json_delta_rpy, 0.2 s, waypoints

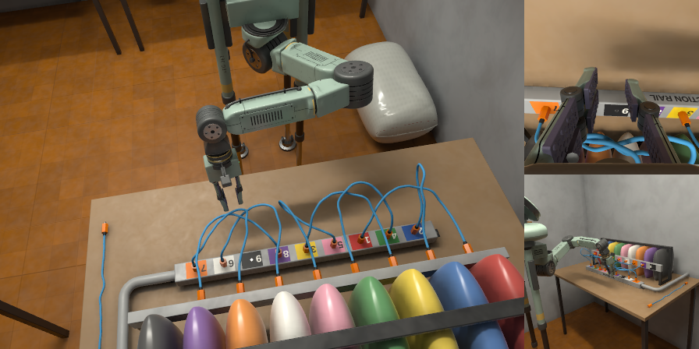R 661 -171 122, 31 5 -95, -9 100 2, 30. Base. Camera 1200 -120 1078, -53 4 -85, 16 99 -5

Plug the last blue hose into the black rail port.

{"arm": {"position": {"x": -4.0, "y": -61.0, "z": 1.0}, "rotation": {"roll": -1.0, "pitch": 6.5, "yaw": -0.6}}}
